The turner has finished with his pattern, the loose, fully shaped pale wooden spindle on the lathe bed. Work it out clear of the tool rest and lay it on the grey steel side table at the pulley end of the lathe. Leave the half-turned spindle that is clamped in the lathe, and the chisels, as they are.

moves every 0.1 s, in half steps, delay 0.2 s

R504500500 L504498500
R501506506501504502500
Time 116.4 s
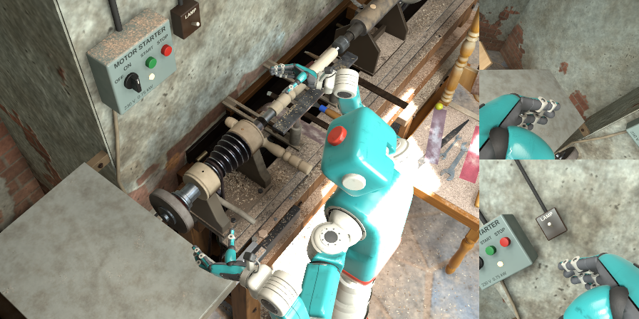C555 R521753490411505456455491589063t510492581i514569582m503570583r492570580l481569568e578803497 L485734370470502595589465529063t510508581i514431582m503430583r492430580l481431568e531777338

R496516513501510502500
R491532522501520502500
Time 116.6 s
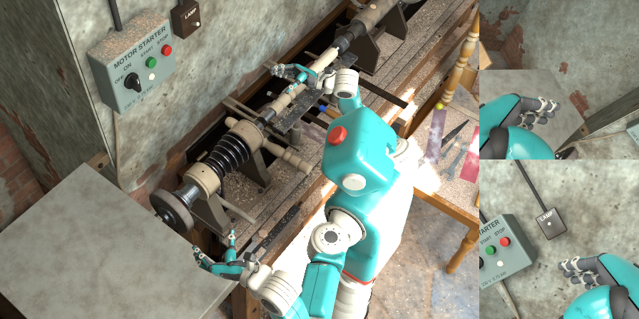C555 R521753491410505456456491589063t510492581i514569582m503570583r492570580l481569568e578803497 L485734370470502595589465529063t510508581i514431582m503430583r492430580l481431568e531776338

R487544531504528503500
R487552531505534502500
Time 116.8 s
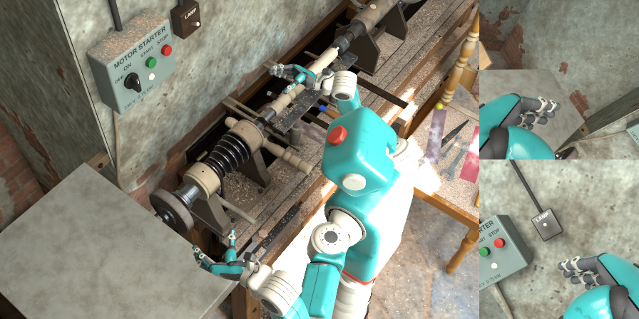C555 R520757493407504462462490592063t510492581i514569582m503570583r492570580l481569568e579806495 L485734370470503595589465529063t510508581i514431582m503430583r492430580l481431568e531776338

R488556529504538500500
R491556522503538496500
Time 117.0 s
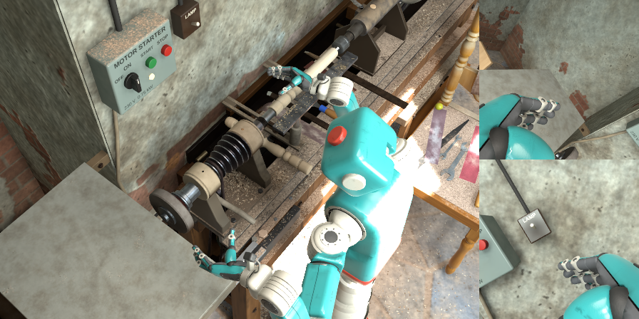C555 R518761496405504470470488595063t510492581i514569582m503570583r492570580l481569568e579809494 L485734370470503595589465529063t510508581i514431582m503430583r492430580l481431568e531776338

R497554517502538495500
R503550510501538493500
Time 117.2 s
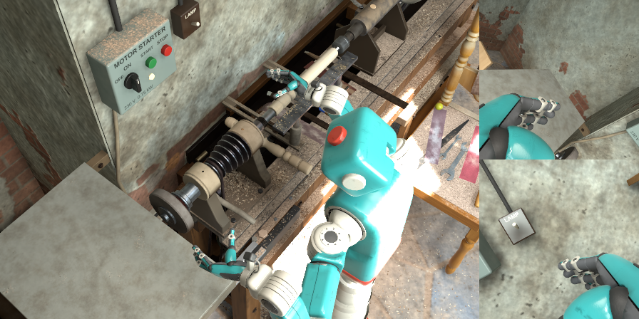C555 R517767499401505484483487598063t510492581i514569582m503570583r492570580l481569568e580813491 L485734370470503595589465529063t510508581i514431582m503430583r492430580l481431568e531776338

R506548504502538490500
R509546495501536488500
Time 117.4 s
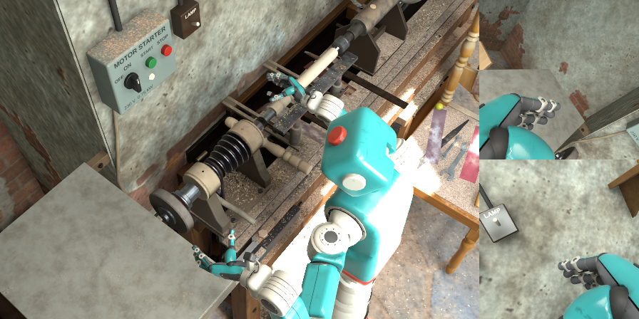C555 R516774501400508501500487599063t510492581i514569582m503570583r492570580l481569568e579819487 L485734370470503595589465529063t510508581i514431582m503430583r492430580l481431568e531776338

R514542488501536488500
R519538484500534487500
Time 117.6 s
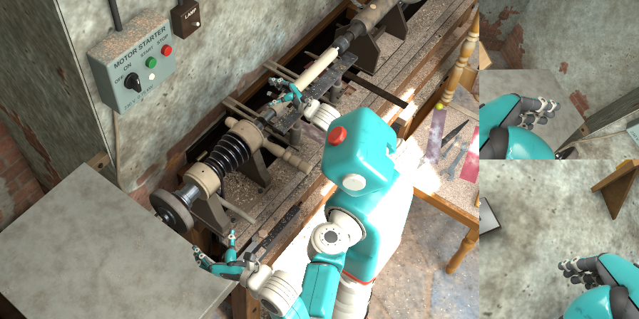C555 R516777501401511511509486599063t510492581i514569582m503570583r492570580l481569568e579820485 L485734370470503595589465529063t510508581i514431582m503430583r492430580l481431568e531776338

R522536478498534483500e486512478
R525534474497534481500
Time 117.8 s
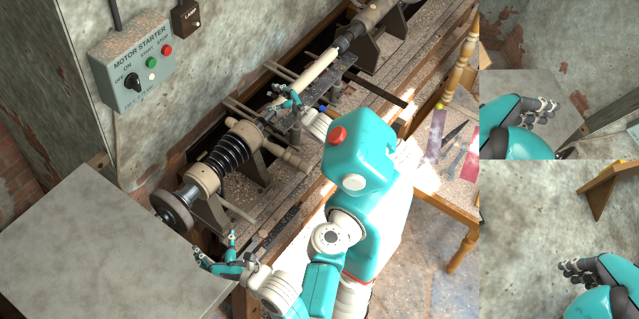C555 R518783500405517526523485596063t510492581i514569582m503570583r492570580l481569568e577823480 L485734370470503595589465529063t510508581i514431582m503430583r492430580l481431568e531776338

R528534470496532479500
R530534467495532480500
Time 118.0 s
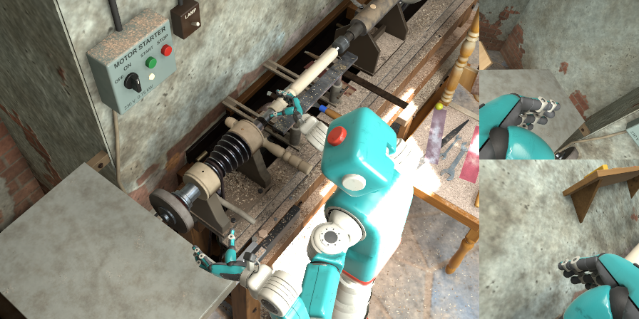C555 R521787497410523537534484593063t510492581i514569582m503570583r492570580l481569568e576824478 L485734370470503595589465529063t510508581i514431582m503430583r492430580l481431568e531776338

R532534466492530479500
R533540468489528479500e486516455
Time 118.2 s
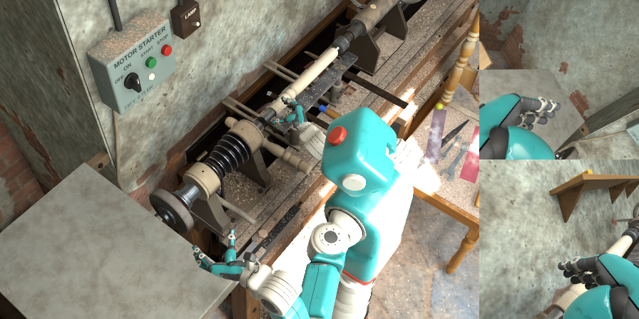C555 R524791494417531546543483589063t510492581i514569582m503570583r492570580l481569568e574825475 L485734370470503595589465529063t510508581i514431582m503430583r492430580l481431568e531776338

R533546472486526478500e493524438
R535552476484524477500e502528429
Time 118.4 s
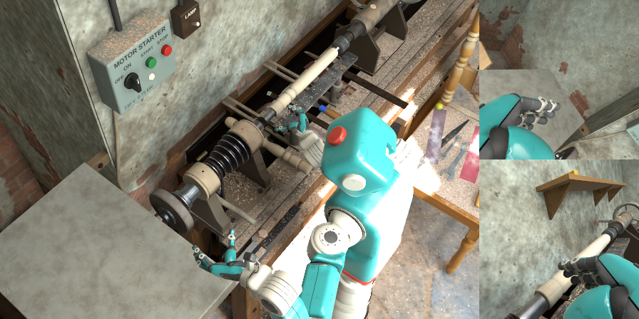C555 R527795491424538553550483585063t510492581i514569582m503570583r492570580l481569568e573827471 L485734370470503595589465529063t510508581i514431582m503430583r492430580l481431568e531776338

R537558481479522477500e513526428
R538564487476518479500e521522440
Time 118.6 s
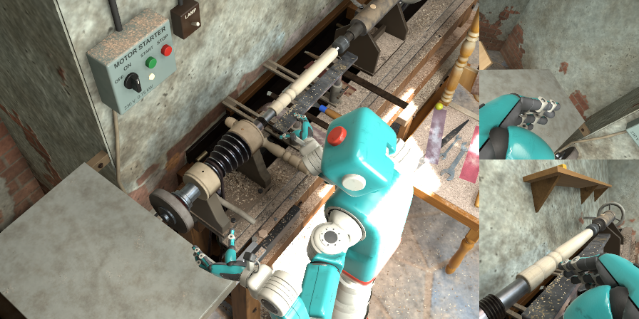C555 R530801488433547557556483581063t510492581i514569582m503570583r492570580l481569568e573830464 L485734370470503595589465529063t510508581i514431582m503430583r492430580l481431568e531776338

R538568494472514480500e528516459
R534570501469508482500
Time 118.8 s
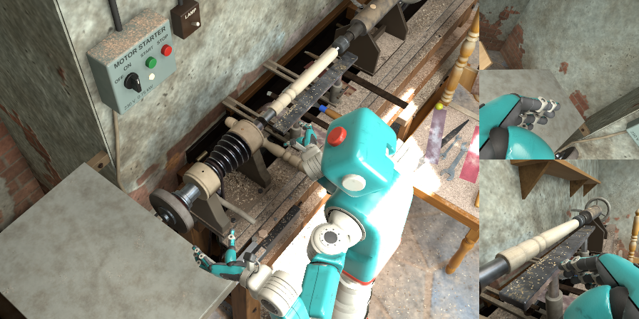C555 R534807487441557557561485578063t510492581i514569582m503570583r492570580l481569568e575832457 L485734369470503595589465529063t510508581i514431582m503430583r492430580l481431568e530776338

R533570508465504484500
R532568511464502487500
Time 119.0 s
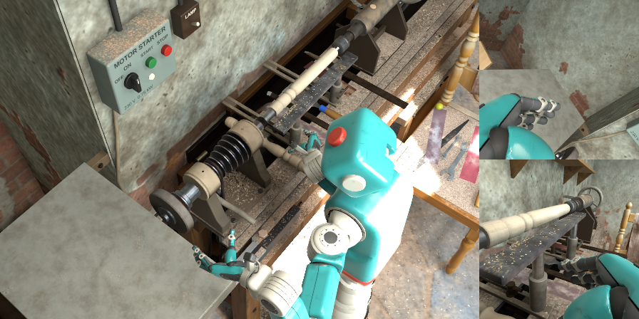C555 R538815486447567552562490577063t510492581i514569582m503570583r492570580l481569568e579834454 L485734370470503595589465529063t510508581i514431582m503430583r492430580l481431568e530776338

R529562512468500489500e529506477
R522552513472498494500
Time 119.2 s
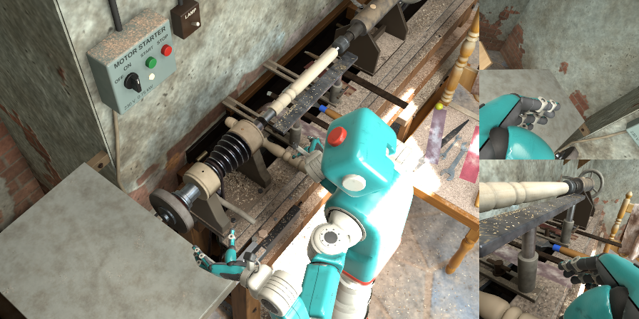C555 R540821487450574545563495578063t510492581i514569582m503570583r492570580l481569568e581834453 L485734370470503595589465529063t510508581i514431582m503430583r492430580l481431568e530776338

R517540512479498497500
R511526508487498497500
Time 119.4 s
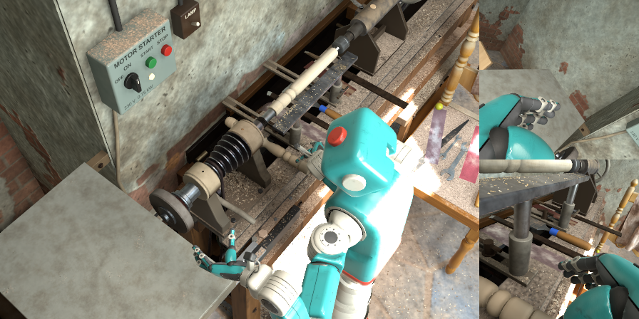C555 R543828488453581534562503578063t510492581i514569582m503570583r492570580l481569568e585835450 L485734370470502595589465529063t510508581i514431582m503430583r492430580l481431568e530776338

hold
hold
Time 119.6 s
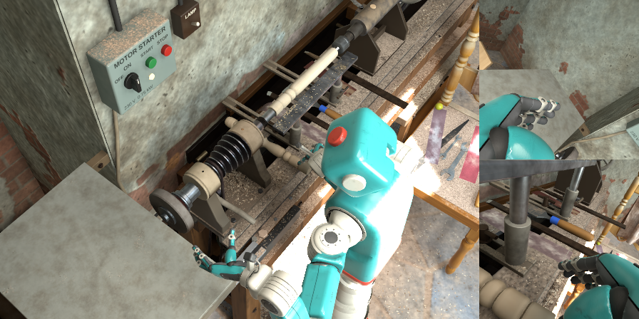C555 R544832489453583530562506578063t510492581i514569582m503570583r492570580l481569568e587836449 L485734370470502595589465529063t510508581i514431582m503430583r492430580l481431568e530776338

hold
hold
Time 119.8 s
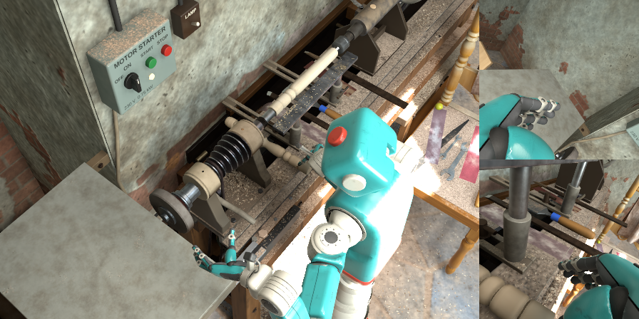C555 R544832489454584530561506579063t510492581i514569582m503570583r492570580l481569568e587836449 L485734370470503595589465529063t510508581i514431582m503430583r492430580l481431568e530776338

hold
R505498502498500501500
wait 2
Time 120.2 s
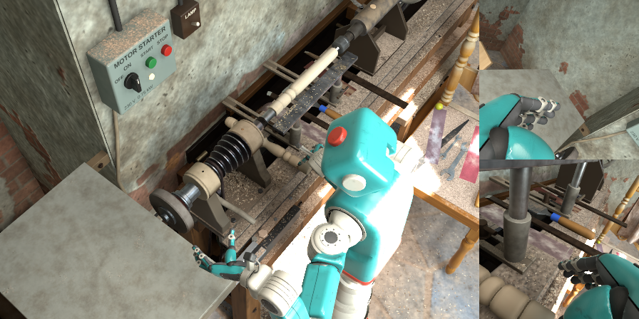C555 R544832489454584529561506579063t510492581i514569582m503570583r492570580l481569568e587836449 L485734370470503595589465529063t510508581i514431582m503430583r492430580l481431568e530776338

hold
R494512505504500498500t500505501i500495501m500495500r500495500l500496502
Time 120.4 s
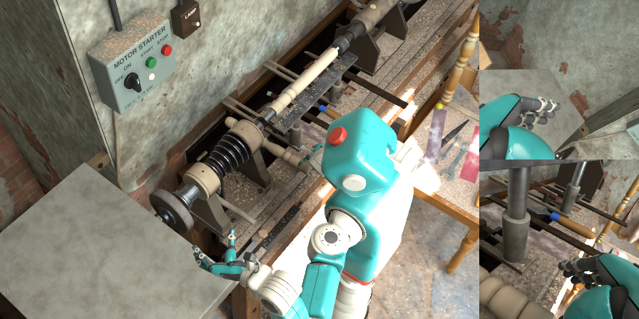C555 R545832489453584529561507579063t510492581i514569582m503570583r492570580l481569568e587836449 L485734370470503595589465529063t510508581i514431582m503430583r492430580l481431568e530776338

R486528512506500495500
R477544521510500493500t500506500i500494500m500495500r500495500
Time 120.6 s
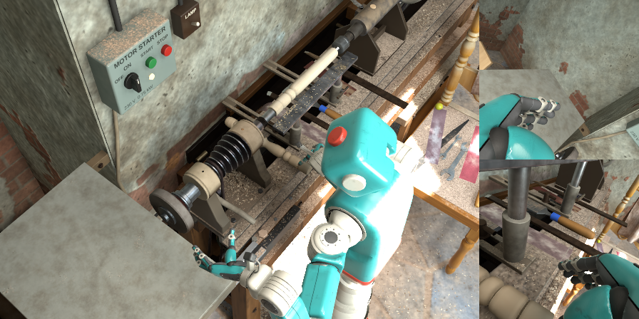C555 R544833490454584530561506579063t510493582i514568582m503569583r492569580l481568568e587836449 L485734370470503595589465529063t510508581i514431582m503430583r492430580l481431568e530776338

R471554523512500492500t500505500i500496500m500495500r500495500
R475554522508500494500t500504500i500496500m500495500r500495500l500496502
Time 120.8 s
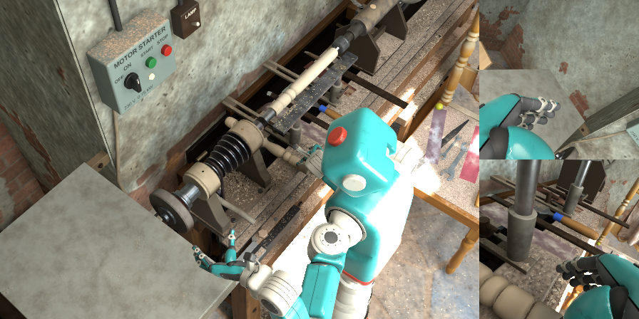C555 R541837492456584532562502579057t510498582i514564583m503565583r492565580l481565569e587836450 L485734370470503595589465529063t510508581i514431582m503430583r492430580l481431568e530776338

R483548515505500497500t500505500i500495500m500495500r500495500l500488503
R489538510t500505500m500495500r500495500l500490502
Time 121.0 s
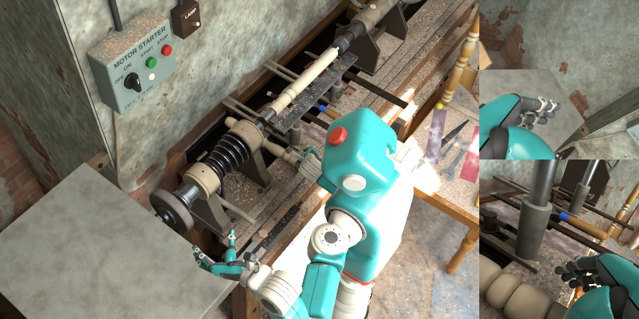C555 R538843494459584535562497579052t510500582i514561583m503562583r492562580l481564570e587836450 L485734370470503595589465529063t510508581i514431582m503430583r492430580l481431568e530776338

R494528505t500505500i500496500m500495500r500495500l501496501
R499516503t500505500i500496500m500495500r500495500l500496500
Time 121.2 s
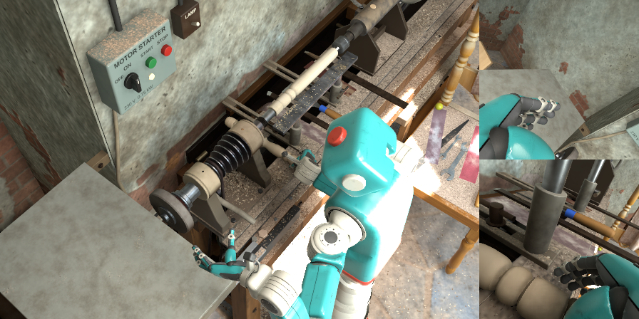C555 R537847495459584536562496579045t510503582i514558583m503559583r492559580l481555572e587836450 L485734370470503595589465529063t510508581i514431582m503430583r492430580l481431568e530776338

Rt500504500i500496500m500495500r499495501l500496500e502500508
Rt500504500i500496500m500495500r498494501l500497500
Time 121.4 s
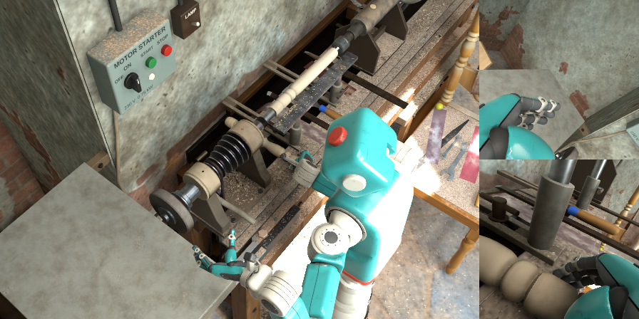C555 R537848495459583537562496579040t510506582i514556583m503556583r494558579l482555572e587836450 L485734369470502595589465529063t510508581i514431582m503430583r492430580l481431568e530776338

R499506503t500504500i500495500m500495500l500497500e502500513
Rt500504500i500495500m500495500l500496500e503500514
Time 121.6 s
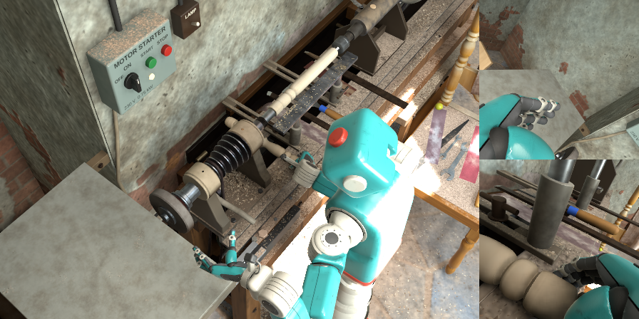C555 R537848495459583537562495579035t510508582i514554583m503553583r494558579l482551572e587836451 L485734369470502595589465529063t510508581i514431582m503430583r492430580l481431568e530776338

Rt500499500i500494500m500495500
Rt500499500i500494500m500495500l500496500
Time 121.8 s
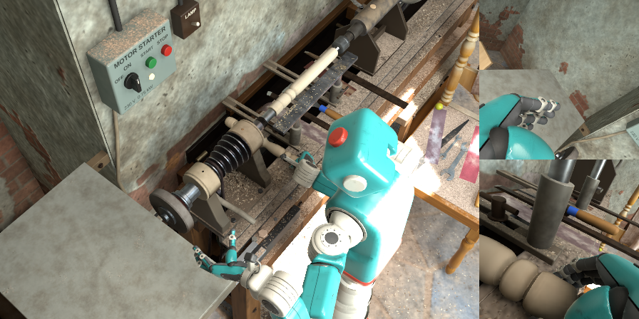C555 R537848496459584537562495578033t510509582i514551583m503551583r494557579l482550572e588836452 L485734369470502595589465529063t510508581i514431582m503430583r492430580l481431568e530776338

R501504502i500496500m500495500r498499501l500495500
Ri500500499m500495500l500495500
